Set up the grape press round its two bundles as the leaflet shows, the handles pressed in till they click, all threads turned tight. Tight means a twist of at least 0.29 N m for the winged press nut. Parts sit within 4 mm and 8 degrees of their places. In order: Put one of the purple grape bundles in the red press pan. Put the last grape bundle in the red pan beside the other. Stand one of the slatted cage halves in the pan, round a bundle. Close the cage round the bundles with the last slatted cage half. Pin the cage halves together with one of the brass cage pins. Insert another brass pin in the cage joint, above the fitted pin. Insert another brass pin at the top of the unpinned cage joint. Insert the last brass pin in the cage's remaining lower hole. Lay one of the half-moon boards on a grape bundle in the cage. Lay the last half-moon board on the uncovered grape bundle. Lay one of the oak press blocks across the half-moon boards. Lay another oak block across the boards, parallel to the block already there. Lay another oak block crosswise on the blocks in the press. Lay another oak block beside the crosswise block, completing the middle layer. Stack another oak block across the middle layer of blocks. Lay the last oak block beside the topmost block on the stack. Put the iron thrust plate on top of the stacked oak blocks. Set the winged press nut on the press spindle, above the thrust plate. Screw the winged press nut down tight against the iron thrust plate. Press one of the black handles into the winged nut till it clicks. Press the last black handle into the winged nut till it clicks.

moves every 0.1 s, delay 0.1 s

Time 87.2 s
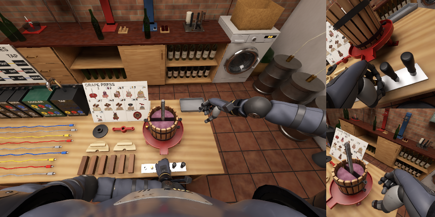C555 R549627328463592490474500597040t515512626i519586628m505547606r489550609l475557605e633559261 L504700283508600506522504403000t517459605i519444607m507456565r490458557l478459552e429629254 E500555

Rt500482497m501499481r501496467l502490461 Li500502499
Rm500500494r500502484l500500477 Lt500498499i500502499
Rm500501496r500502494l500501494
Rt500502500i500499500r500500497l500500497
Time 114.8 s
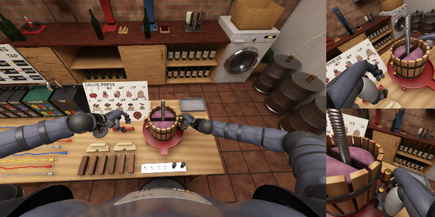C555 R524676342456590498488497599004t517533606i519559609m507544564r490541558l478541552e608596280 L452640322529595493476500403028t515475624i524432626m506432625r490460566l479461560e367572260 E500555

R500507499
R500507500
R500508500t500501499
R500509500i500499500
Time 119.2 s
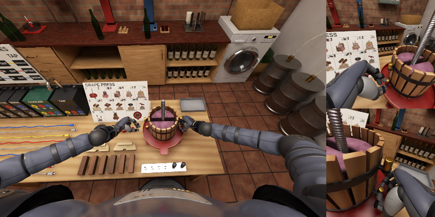C555 R526683341456590497487497599004t519533606i519559608m507545563r490543556l478541551e606599279 L463661329565576506505503400004t515465624i524447626m506445625r490460566l479461560e376594254 E500555

L514525507500490487500t499496500
L515522506500491489500t499496500
L516514506500494493500t500495500
L516506505500497497500t501496499i499502500m500503499r500500499
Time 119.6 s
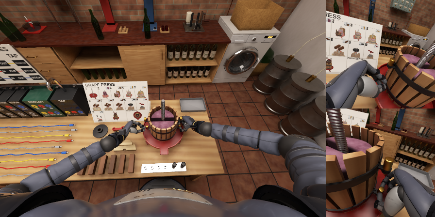C555 R526683342456590497487497599004t519533606i519559608m507545563r490543556l478541551e606599279 L470671332577563515519500402000t515460625i524450625m506449626r490460566l479461560e388611245 E500555

L512501503t502485494i498507497m499508496r500500498l500500498
L508500501t502482492i497509496m499509495r500500497l500500497
L505500500t501491497i499504498m499504498r500500497l501500497
L505500500t500498500i500501500m500501500r500500497l501500497
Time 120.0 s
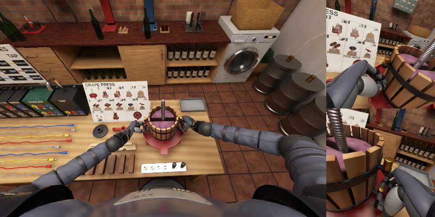C555 R526683341456590497487497599004t519533606i519559608m507545563r490543556l478541551e606599279 L475671333577561516521500402000t515457623i523450625m506451625r491460564l479461557e393615245 E500555

L505500499r499500497
L506500499t500498499l500499498
Lm500501499r499499499l499499499
Lr500499500l500499500
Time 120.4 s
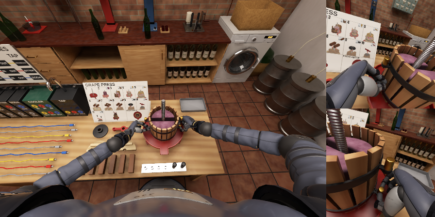C555 R526683342456590497487497599004t518533606i518559608m507545563r490543556l478541551e607599279 L476672333577562517521500402000t515459624i524451625m506450625r490460561l479460554e394616245 E500555

Lt500496499l500500501
hold
R501500500
L505499499
R502500500
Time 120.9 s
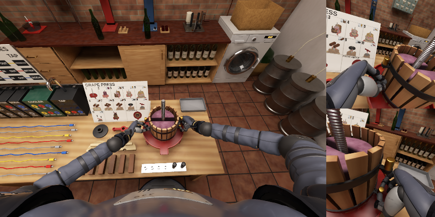C555 R526683342456590497487497599004t518533606i518559608m507545563r490543556l478541551e607599279 L476672333577562517521500402000t515459624i523451625m506450625r490459561l478460555e394616245 E500555

L506499499
hold
hold
hold
hold
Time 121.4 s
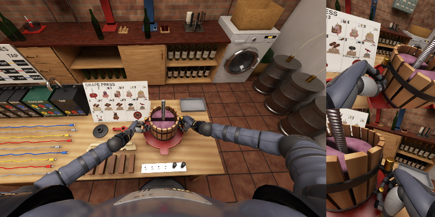C555 R526683342456590497487497599004t518533606i518559608m507545563r490543556l478541551e607599279 L476672333577562517521500402000t515459624i523451625m506450625r490459561l478460555e395616244 E500555

R503501500
hold
hold
hold
L505500499
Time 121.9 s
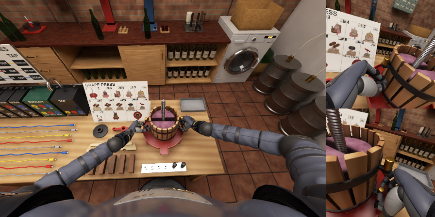C555 R527683342456590497487497599004t518533606i518559608m507545563r490543556l478541551e607599279 L476672333577562517521500402000t515459624i523451625m506450625r490459561l478460555e395616244 E500555

hold
L505499499
Rt499502499i501495497 L504498499
R501501500t500501500i500498499 L496495497
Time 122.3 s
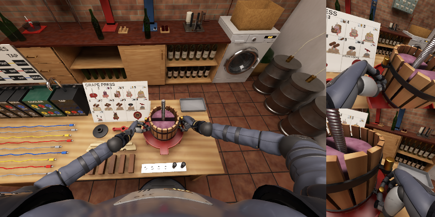C555 R527683342456590497487497599004t518533606i518559608m507545563r490543556l478541551e607599279 L476672333577562517521500402000t515459624i524451625m506450625r490459561l478460555e395616244 E500555

R500501499t500499500i500501500 L486491495
Rt500497500i500502500 L475489494
R498500500t500496500i500503500 L469490494501500502500
Rt500495501i500504500 L467495493501501506500t500502499i500496500m500497500r500500501e476478496
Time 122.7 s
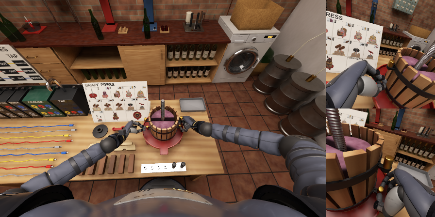C555 R526683341456590497487497599007t518531606i518561608m507545563r490543556l478541551e606599279 L468668331577562517521500402000t515459624i524450625m506450625r490459561l478460555e389612242 E500555

Rt499498500i499505500m500499505r500498503l500499502 L466500493501502510500t500511500i501488501m500488501r500500502l500500502
Rm500499506r500497504l500498505 L466502493501502512500t499516500i501485500m500484500r500502503l500500503
Rm500500506r500499505l500499504 L466503493501502512500t500514501i500486500m500485500r500501503
Rm499500506r500499503 L466504493501502512500r500500502l500500502
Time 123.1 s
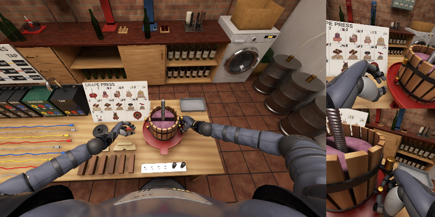C555 R526683341456590497487497599012t518528607i518566608m507544568r490541559l478540555e606599279 L453668328567573516518505402018t514470624i525438626m506437625r490460564l478460558e379602240 E500555

R501499500m499500505r500500502l501500502 L466504493501501512500i499496500
R506497501r500500502 L466504493501501513500r500499502
R511494502m500500502r500500502l500500502 L467504493501502513500r500500501l501501501
R516491501500502502500r500500502l500500502 L467505492501502513500
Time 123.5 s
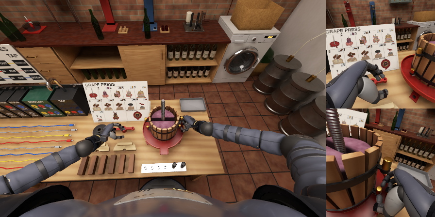C555 R528682342456590497487497599013t517528606i517566608m506544573r490541563l479540557e607598279 L437670325552584516515510402029t515475625i524432626m506431625r490460566l478460559e374595238 E500555

R516490500500504505500t500504500i500495500r500500503l500499502 L466505493501502512500
R509491496500508509500t500505500 L466506492501502511500
R500492493500511512500i501494500 L466508493501501510500
R496493490500512514500i501494499e502518469 L467512494500501508500
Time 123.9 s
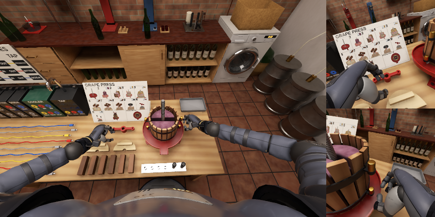C555 R532678341447585502496496600007t517532606i518562608m506544574r490541566l478539559e612597273 L422673322537591516510514401029t515476625i524432626m506431625r490460566l479461560e369588235 E500555

R495493491500512514500t500501500i501494499e498520467 L468515494500501505500
R494494492499512514500t500502500i500495500e494523465 L468517495
R493495492499512514500t500503500i500495500e490523466 L469519495500500501500
R490496495500509510500t500503500i501495500 L469519496
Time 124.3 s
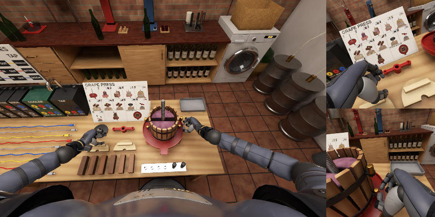C555 R529674338432572512515498599001t517534607i519556608m506544574r490541566l478539559e611606259 L407680319532593516508514401029t515476625i524432626m506431625r490460566l479461560e369587232 E500555

R487498498500505505500t500503500 L469520496
R486499501t500503500 L470521496
R488500502t500503500 L472520497500499500500
R493500501t500504500i500499500 L479515498
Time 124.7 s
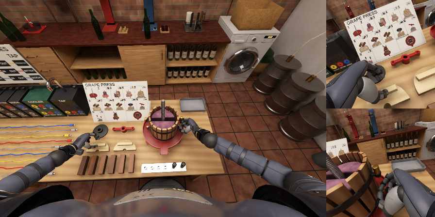C555 R524673337428567516522500598000t518538607i520552608m506544574r490541566l478539559e607612253 L394689318532594516508514401029t515476625i524432626m506431625r490460566l479461560e373593229 E500555

Rt500505500 L487511498
Rt500501499i500498499 L494505499
Rt500502498i500496498m500500498r500500499l501501499
Rm500500497r500500497l501501498
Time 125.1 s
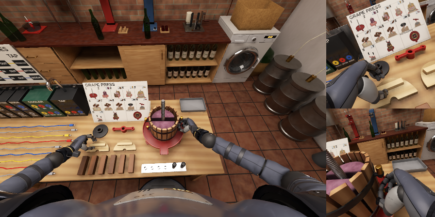C555 R523673338428567516522500598000t517540607i519552608m506544574r490541566l478539559e606613254 L389693317531593516509514401029t515476625i524432626m506431625r490460566l479461560e375596229 E500555

Rm500500497l501500497
Rm500500497r500500497l500500498
R500500500m500500497r500501498l500501498
R499500500r500501498
hold
R499500500i501499499
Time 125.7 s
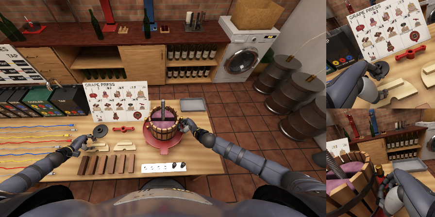C555 R522673338428567516522500598000t517539606i519551608m506544569r490541561l479540555e606613254 L389693317531594516509514401029t515476625i524432626m506431625r490460566l479461560e375596229 E500555

hold
hold
hold
R499500500 L500506500e506508499
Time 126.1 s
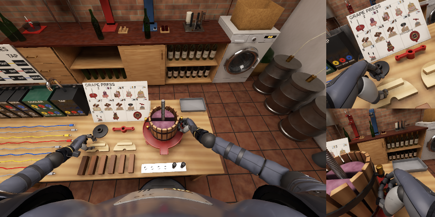C555 R522673337428567516522500598000t517540606i520551608m506544568r490541561l479540555e605613254 L389693317531594516509514401029t515476625i524432626m506431625r490460566l479461560e375596229 E500555

R498500500 L501513501t500494500i500505500m500504500
R497500500 L501516501i500506500m500505500
R497500500 L500514500t500494500i500506500m500505500
R496500500 L500508500t500495500i500506500m500505500
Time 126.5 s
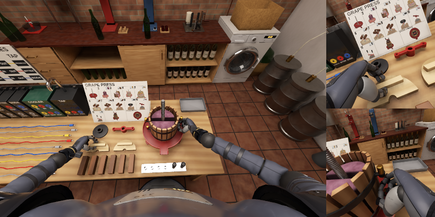C555 R522674338428567516522500598000t517540606i520551608m506544568r490541561l479540555e605613254 L389698317531594516508514401020t515471625i524436626m506435625r490460566l479461560e378601230 E500555

R496500499 Lt500495500i500506500m500505500
R496500499 Lt500495500i500506500m500505500
R496500500 Lt500500499i500501499m500505500
R496500500 Lt500491497i499506498m500503498r500500499l500500499
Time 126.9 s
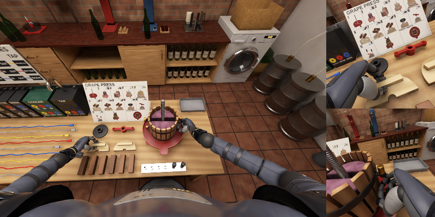C555 R520674338428567516522500598000t517540606i520551607m506544568r490541561l479540555e604614254 L389699318531594516509515401013t516468625i524440627m506440626r490460566l479461560e379603231 E500555

Rt501501499 Lt501483494i498509496m499506496r500500497l500500497
Lt501477492i498512496m499508495
Lr500500497l501500497
R500499500t500502499 L500500499t501483495i498510497m500506498r500500497
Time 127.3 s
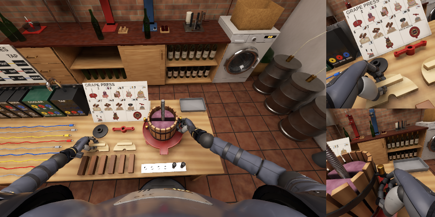C555 R520674337428567516522500598000t518539606i520551607m506544568r490541561l479540555e604614254 L389699318531594516509514401011t515466624i524441626m506440625r490460563l479461557e379603230 E500555

R505497501 L501494500t501486496i498509497r500500497l501499498
R512493502 L503486501r500500497l500500498
R522484502500498498500 L509474503t502485495r500500497l500500498
R531474502500495496500 L517464506
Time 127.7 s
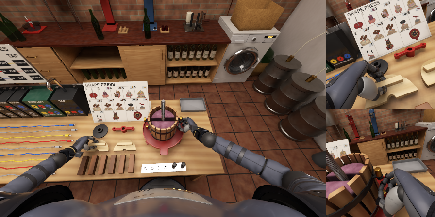C555 R524671338428568516521500598000t517539606i520551608m506544568r490541561l479540555e606612254 L390695318531594516509514401011t515467625i524441626m506440625r490460560l479460554e378600229 E500555

R533464499500491493500 L526460512t502482494i498509497m500507497r500499498l500499498
R530457494499488490500 L533461518t502481493i498510496m499508496
R527455492498486488500e535430523 L537464521t503479492i498511496m499509496
R524455491499486487500e527431518 L537466521r499499499l500499499
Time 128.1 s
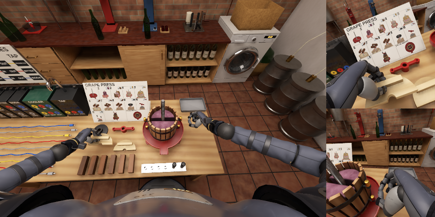C555 R535658337434575508510498599000t517539606i520551608m506544568r490541561l479540555e622593261 L400680323531594517509515401011t515467625i524441626m506440625r491460558l479460552e369587233 E500555

R520457490500486487500e520441508 L537466520
R515459489500486487500 L537465520r499499499l500499499
R512461489500485488500 L538466520
R510463490501486489500 L538466520
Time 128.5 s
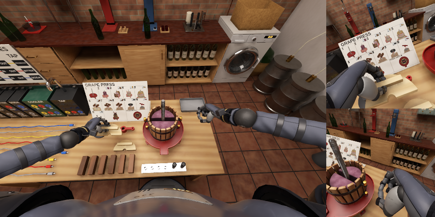C555 R546637331451587495487499599000t517539606i520551608m506544568r490541561l479540555e631567265 L419664333531594516509514401011t515467624i524441626m506440625r490459556l478458551e366579245 E500555

R506472492501490492500 L539467521r500498499
R503482495500494495500 L540468522
R502492498 L540469523
L540470523
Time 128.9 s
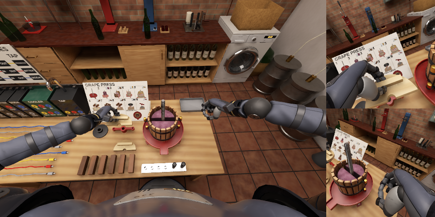C555 R549626328462592490474499597000t517539606i520551608m506544568r490541561l479540555e634558262 L436650342531594516509514401011t515467624i524441626m506440625r490457556l478458551e368581254 E500555

L541471523
R500500500 L542472522e520513534
L546477519500500499500e525515535
L549483516e531518534
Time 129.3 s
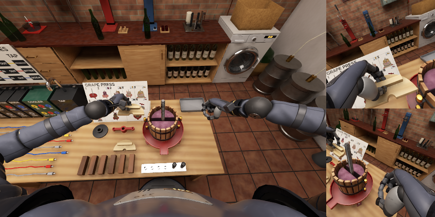C555 R549626328462592490474500597000t517539606i520551608m506544568r490541561l479540555e634557262 L454637351531594516508514401011t515466624i524441626m506440625r490457556l478458551e376587267 E500555

L552492511e535521532
L553498508e539521530
L554500506e542521527
L552501503e542518523
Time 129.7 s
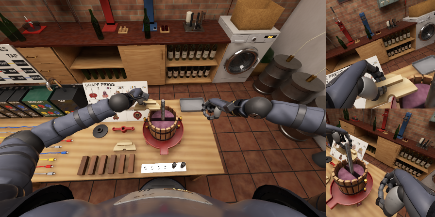C555 R549626328462592490474500597000t517539606i520551608m506544568r490541561l479540555e634557262 L477634356532594516508514401011t515467624i524441626m506440625r490457556l478458551e391596282 E500555

L544504497e536515515
L534506490e526513507
L520508486
L508506487
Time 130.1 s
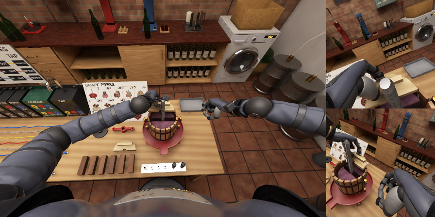C555 R549626328461592490474500597000t517539606i520551608m506544568r490541561l479540555e633557262 L494637354532594516508514401011t515467624i524441626m506440625r490457556l478458551e406602289 E500555

L502503492
hold
hold
hold
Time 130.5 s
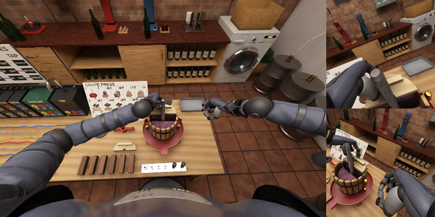C555 R549626328462592490474500597000t517539606i520551608m506544568r490541561l479540555e634557262 L496638351532593516509514401011t515467624i524441626m506440625r490457556l478458551e408605288 E500555

hold
L499499500
hold
L499499500
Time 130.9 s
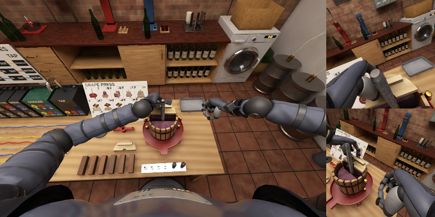C555 R549626328462592490474500597000t517539606i520551608m506544568r490541561l479540555e634557262 L496638351532593516509514401011t515467624i524441626m506440625r490457556l478458551e408604288 E500555

hold
Rt500503499i499497499
L500500500
Rt500502499i500498499
L499501498497500498500
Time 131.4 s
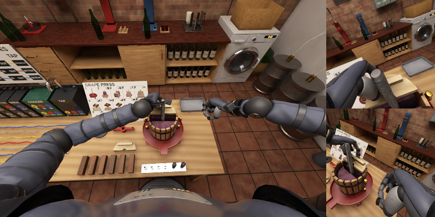C555 R549626328462592490474500597000t517540606i519551608m506544568r490541561l479540555e634557262 L495638351532593516509514401011t515467624i524441626m506440625r490457556l478458551e407604288 E500555

Rt501502499 L499503496494499497500
L499506497
L500510499
L500513500
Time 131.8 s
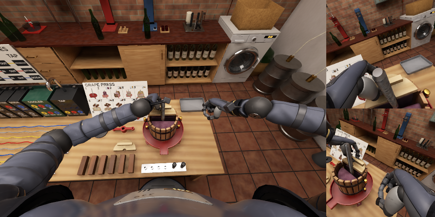C555 R549626328462592490474500597000t517540606i519551608m506544568r490541561l479540555e634557262 L495640350534593511510509401011t515467624i524441626m506440625r490457556l478458551e407605287 E500555

L500515500
L500514500
Ri500499499 L500511499
L500506499
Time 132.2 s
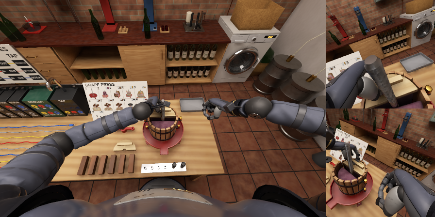C555 R549626328462592490474500597000t517539606i519551608m506544568r490541561l479540555e634557262 L495646350534593511510509401011t515467624i524441626m506440625r490457556l478458551e408607285 E500555

hold
hold
Rt500501499 L499501500t502489497i499506498m500504498
Lt500501500i500501500m500501500
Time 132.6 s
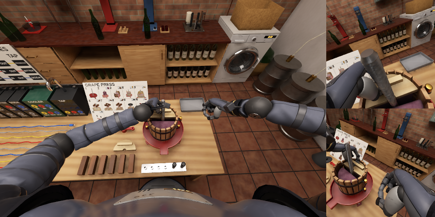C555 R549626328462592490474500597000t517540606i519551608m506544568r490541561l479540555e634557262 L495647350534593512510509401011t515467624i524441626m506440625r490457556l478458551e408607285 E500555

Lt500501500i500498500m500498500
Lt500502500i500497500m500497500
Lt500502500i500496500m500495500
Lt500503500i500496500
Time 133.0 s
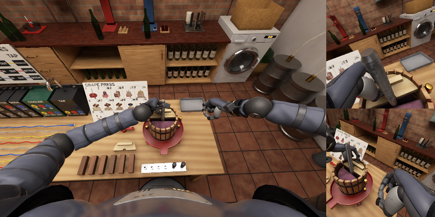C555 R549626328462592490474500597000t517539606i519551608m506544568r490541561l479540555e634557262 L495647350534593512510509401016t515470625i524439626m506439624r490457556l478458551e408607285 E500555

L500500501m500495501
Li500499500
Lm499496501
Rt501502499 Lm499497501
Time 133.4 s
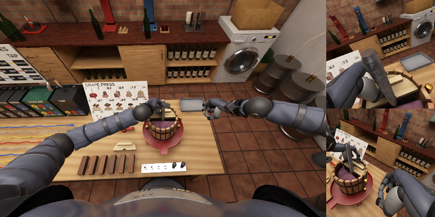C555 R549626328462592490474500597000t517539606i519551608m506544568r490541561l479540555e634557262 L495647350534593512510509401021t515472625i524436626m506436625r490457556l478458551e408607285 E500555

L499499500499503500500
Rt500502499 L499497500499508500500e491490505
Rt500502499 L498494501500513500500
L498492501500517501500m500498500
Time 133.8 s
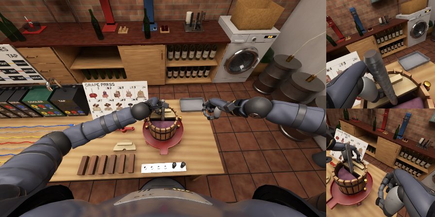C555 R549626328462592490474500597000t517539606i519551608m506544568r490541561l479540555e633557262 L495646350534593508502508400023t515472625i524436626m505434625r490457556l478458551e406606286 E500555

L497491500500518501500t500499500i500499500m501502500r500501502l500501501
L497491500500519501500r500502506l501502505
Ri501498499 L496491499499519500500r500501504l500501504
L495492499499519500500r500503504l500501503
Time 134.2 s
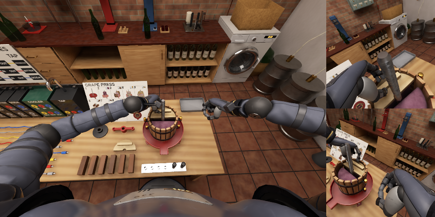C555 R549626328462592490474500597000t517539606i519551608m506544568r490541561l479540555e634557262 L494643350534594499474508404022t515472625i524435626m506435626r490459560l478460554e400598289 E500555

L494493499500519501500r500502504l501502503
Ri500498499 L493494499500519501500e490474510
L490495498500519501500t500504500i500496500m500496500l501501502
L487496497500519501500r500500502l500500501
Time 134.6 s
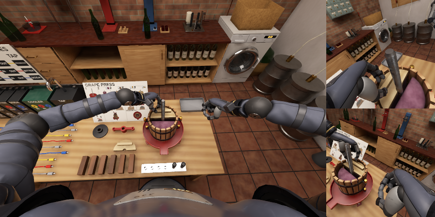C555 R549626328462592490474500597000t517539606i520551608m506544568r490541561l479540555e634558262 L491640349531595489448507415022t515471625i524435626m506435625r490461564l479462557e395587292 E500555

L484498495499519501500r500499502l500499501
L479501494500518501500
L476503493500518501500l500499501
L474503492500519501500
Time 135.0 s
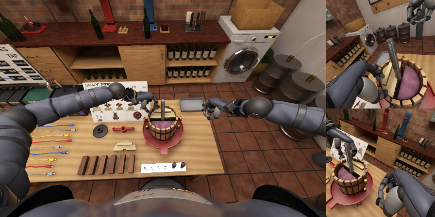C555 R549627328462592490474500597000t517539606i520551607m506544568r490541561l479540555e634557262 L483640346525595482426506433029t515475625i524431626m506431626r490460566l479461559e390580293 E500555

L474503492500519500500
L474503492501519500500
L474503492501519501500
L475505492500519501500
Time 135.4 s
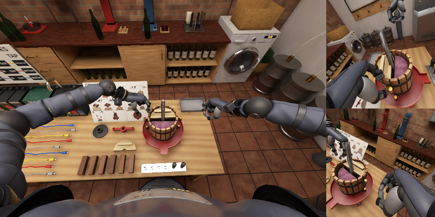C555 R549626328462592490474500597000t517539606i520551607m506544568r490541561l479540555e634557262 L473641343519595477412506453029t515475625i524431626m506431626r490460566l478461559e387580290 E500555

L477506492500519501500
L479508492501519501500
L481510492501519501500
L483511492500519501500
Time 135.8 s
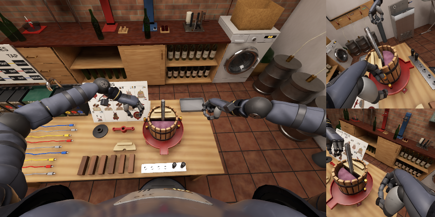C555 R549626328462592490474500597000t517539606i520551607m506544568r490541561l479540555e634557262 L462644340511596474402505480029t515475625i524431626m506431626r490460566l478461559e387581289 E500555

L485512492500519501500e507501507
L486514492501519501500e508501508
L488515492501519501500
Ri500499499 L490517491501519501500
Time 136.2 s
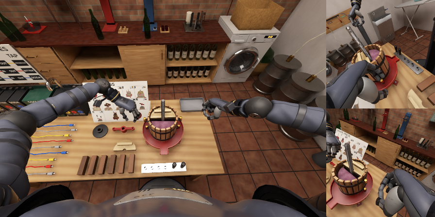C555 R549626328462592490474500597000t517539606i520551607m506544568r490541561l479540555e634557262 L454650336501596473401504512029t515475625i524431626m506431626r490460566l478461559e390582291 E500555

L492519491501519500500
L493520491501519500500
L494520491501519501500
L495520491501518501500
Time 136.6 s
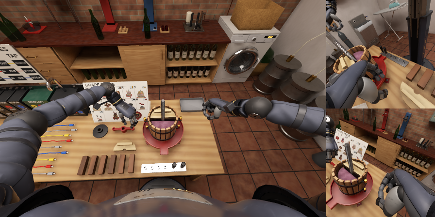C555 R549626328462592490474500597000t517539606i519551607m506544568r490541561l479540555e634557262 L450658332493597475408504540029t515475625i524431626m506431626r490460566l478461559e395585294 E500555

L495521491501518500500
L495521491501519500500
L495521491501519501500e514504507
L495521491501519501500
